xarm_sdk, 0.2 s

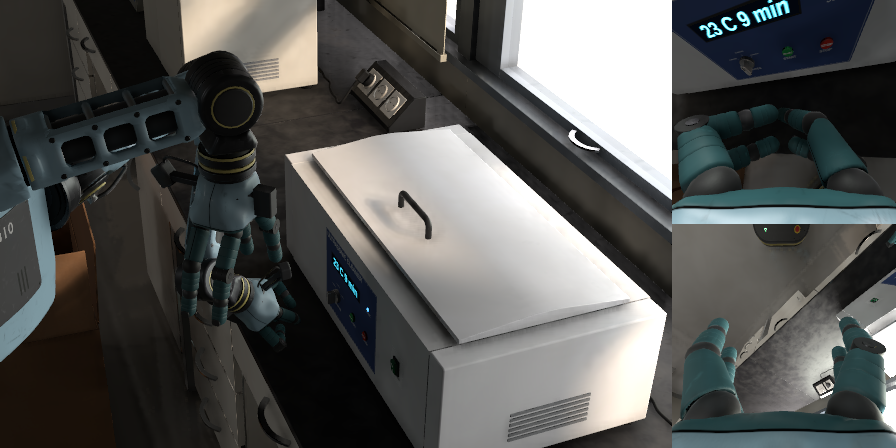R 464 18 1304, 0 0 -100, 0 100 0, 112, tips 19 -66 131, 19 66 131, -19 66 131, -19 -66 131. L 313 463 898, 36 64 -67, 68 -68 -29, 0, tips 1 -1 132, 19 -13 106, -19 -12 106, -19 12 106. Camera 958 -819 1963, -34 78 -52, 91 41 0
right.set_servo_cartesian([464.4, 18.3, 1303.8, -179.9, -0.1, -180.0])
right.set_gripper_position(850)
right.move_thumb(18.6, -65.8, 131.2)
right.move_index(18.6, 65.7, 131.2)
right.move_middle(-18.6, 65.7, 131.2)
right.move_ring(-18.6, -65.7, 131.2)
left.set_servo_cartesian([313.3, 463.2, 897.5, -156.9, -42.9, 28.6])
left.set_gripper_position(0)
left.move_thumb(1.4, -0.6, 131.9)
left.move_index(18.6, -12.8, 105.6)
left.move_middle(-18.6, -12.2, 105.8)
left.move_ring(-18.6, 12.2, 105.8)

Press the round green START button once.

right.set_servo_cartesian([464.5, 18.4, 1303.7, -179.9, -0.1, -180.0])
left.set_servo_cartesian([314.2, 464.0, 896.7, -156.8, -42.9, 28.6])
left.move_thumb(0.4, -0.3, 132.4)
left.move_index(18.6, -13.2, 105.7)
left.move_middle(-18.6, -12.2, 106.4)
left.move_ring(-18.6, 12.2, 106.4)
